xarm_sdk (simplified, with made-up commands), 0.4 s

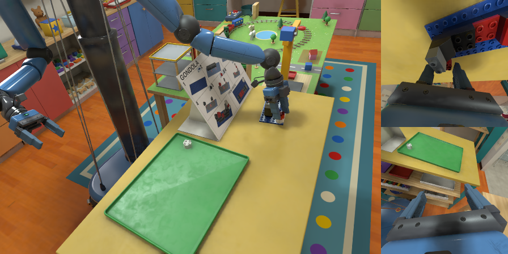R 417 -38 166, 33 78 -53, 92 -15 35, 94. L 202 787 49, 27 23 -94, -66 75 0, 44. Base. Camera 1036 550 709, -76 -12 -64, -6 99 -12
right.set_servo_cartesian([416.8, -38.2, 166.1, 146.4, -50.4, 107.8])
right.set_gripper_position(850)
left.set_servo_cartesian([202.4, 787.5, 48.6, -179.8, 20.6, -138.4])
left.set_gripper_position(395)
base.move(0.0, 0.0, 0.0)

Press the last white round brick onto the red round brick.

right.set_servo_cartesian([416.9, -38.1, 165.8, 146.4, -50.4, 107.8])
left.set_servo_cartesian([217.1, 784.7, 91.3, -178.5, 19.2, -133.6])
base.move(0.0, -0.1, 0.0)
